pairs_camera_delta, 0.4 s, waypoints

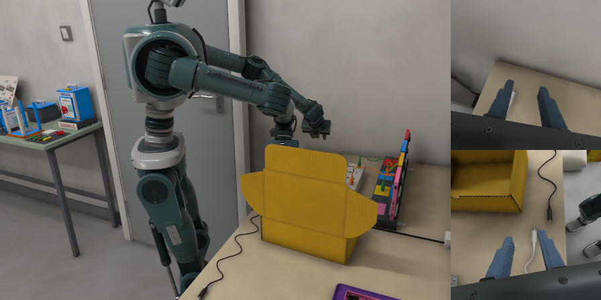R 194 87 1276, -6 97 -22, -96 0 27, 37. L 398 -59 1588, 32 37 87, 92 11 -38, 38. Base. Camera 676, -6 -92 -38

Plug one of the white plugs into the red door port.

R: position x=-3 y=+25 z=-2 rotation rx=+3.5 ry=-1.8 rz=+0.8 | L: position x=-21 y=+54 z=+28 rotation rx=-0.8 ry=+2.0 rz=+1.1
